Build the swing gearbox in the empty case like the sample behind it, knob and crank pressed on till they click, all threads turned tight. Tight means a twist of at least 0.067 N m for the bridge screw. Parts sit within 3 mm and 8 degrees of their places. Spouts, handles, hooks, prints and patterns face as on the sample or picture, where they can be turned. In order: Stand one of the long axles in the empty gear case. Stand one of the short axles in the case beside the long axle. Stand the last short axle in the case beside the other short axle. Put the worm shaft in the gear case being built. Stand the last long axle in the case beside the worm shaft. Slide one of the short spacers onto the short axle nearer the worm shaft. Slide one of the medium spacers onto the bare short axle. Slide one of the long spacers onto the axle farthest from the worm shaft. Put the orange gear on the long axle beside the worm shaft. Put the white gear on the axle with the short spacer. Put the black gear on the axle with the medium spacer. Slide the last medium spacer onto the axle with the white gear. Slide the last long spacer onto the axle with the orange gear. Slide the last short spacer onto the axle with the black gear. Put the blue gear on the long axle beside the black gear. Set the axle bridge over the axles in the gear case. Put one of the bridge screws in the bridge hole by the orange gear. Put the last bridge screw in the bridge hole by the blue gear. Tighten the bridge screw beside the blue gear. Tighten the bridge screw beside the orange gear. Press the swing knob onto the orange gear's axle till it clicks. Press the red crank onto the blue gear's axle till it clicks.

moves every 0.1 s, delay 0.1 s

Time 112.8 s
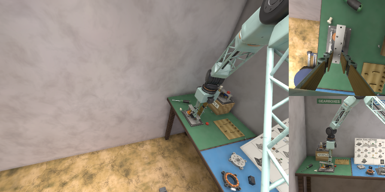C539 R610671402500600503598500521030e589495327

hold
hold
hold
hold
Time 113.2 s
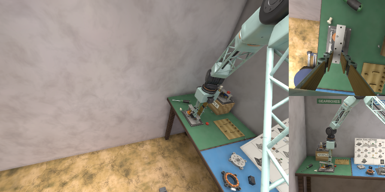C539 R610671402500600503598500521030e589495328

hold
R500499500
R500498500
hold
R500501500
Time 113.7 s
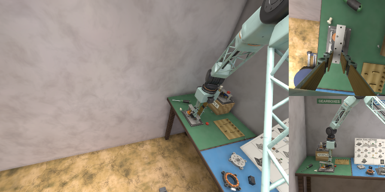C539 R610670402500600503598500521030e589495327

R500504500
R500506500
R500506501
hold
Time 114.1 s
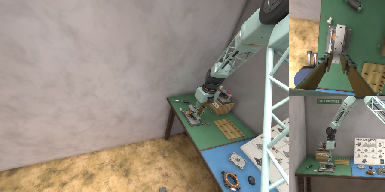C539 R610671402500600502598500521030e589496328

R500500500500500500500
R500500500501500500500
hold
hold
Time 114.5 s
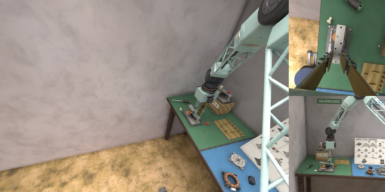C539 R611671402500600502598500521030e589496328

hold
hold
hold
R500500500501500500500
R500499500
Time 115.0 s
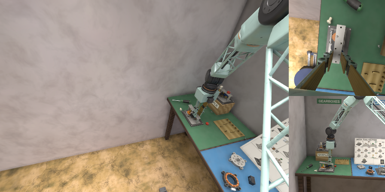C539 R610671402500600502598500521030e589496328

hold
R500499500
R500501500
R500503500
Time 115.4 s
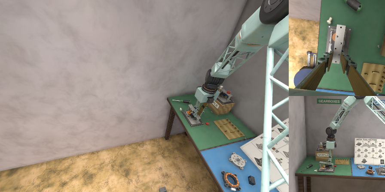C539 R610670402500600503598500521030e589495327

R500506500
R500506501
R500500500500500500500
R500500500502500500500
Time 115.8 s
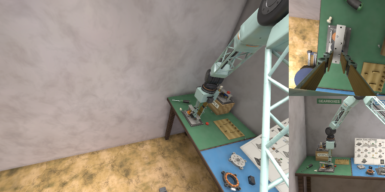C539 R611671402500600501598500521030e589496328

hold
hold
hold
hold
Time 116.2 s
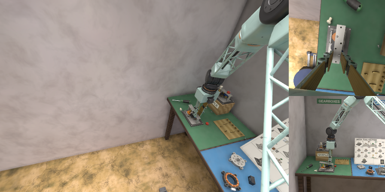C539 R611671402500600503598499521030e589495328

R499499501
R499497500501499500500
R500497500
hold
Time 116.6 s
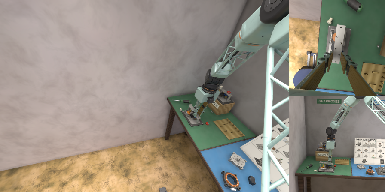C539 R610670402500600503598499522030e589495327

hold
hold
hold
R500500499498500500500
R500499499497500500500
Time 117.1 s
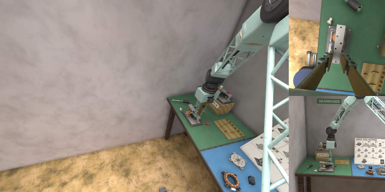C539 R610670402500600503598499522030e589495327

R500500500496500499500
R499501501494500499500
R499502502494499498500
R500502501494499498500
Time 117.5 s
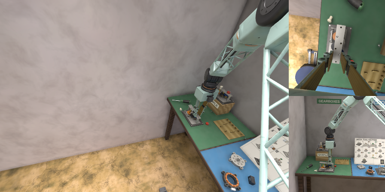C539 R610670402501600497598500522030e589497330

R500503500496500499500
R500505500
R500505499
hold
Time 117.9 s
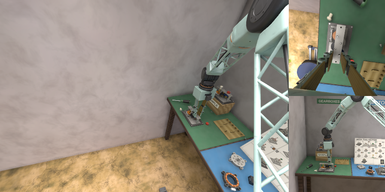C539 R610671402502600490598500522030e588501333

hold
hold
hold
hold
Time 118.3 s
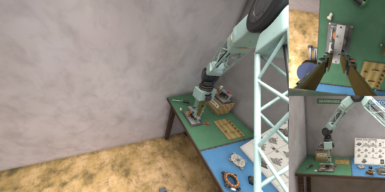C539 R610672402502600491598500522030e588501333

hold
hold
hold
hold
R500501501
